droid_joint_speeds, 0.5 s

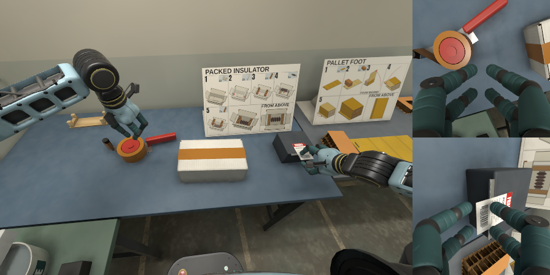R joints 57 107 -90 129 40 -27 54, 415 -419 902, 64 0 -77, 77 0 64, 21, tips 19 -19 131, 19 19 131, -19 19 131, -19 -19 131. L joints 89 47 -82 102 84 -93 120, 505 187 1022, 14 1 -99, -42 -91 -7, 10, tips 19 14 131, 19 -13 131, -19 -13 131, -19 13 131. Torso joints 714. Base. Head -6 50. Camera 130 -9 1410, 64 -7 -77, -10 -99 0

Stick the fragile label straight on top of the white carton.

[0.01, -0.02, 0.11, -0.02, 0.19, -0.06, -0.14, 0.81, 0.000, 0.000, 0.000, 0.000, 0.000, 0.000, 0.000, 0.000, 0.000, 0.000, 0.000, 0.000, 0.02, -0.94, -0.08, -0.84, 0.01, 0.01, 0.55, 0.91, 0.000, 0.000, 0.000, 0.000, 0.000, 0.000, 0.000, 0.000, 0.000, 0.000, 0.000, 0.000, 0.000, 0.000, 0.000, 0.000, 0.00, 0.00]
